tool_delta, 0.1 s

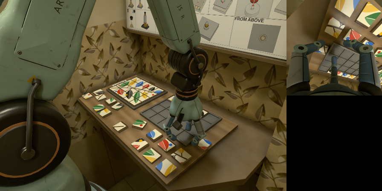R 93 427 454, 1 100 3, -58 -2 82, 56, tips 0 -36 146, 31 18 146, -32 18 146. Base. Camera 1294, -5 51 86, 100 9 0

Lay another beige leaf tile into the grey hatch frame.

R531484507501502501499i500500500m500500500
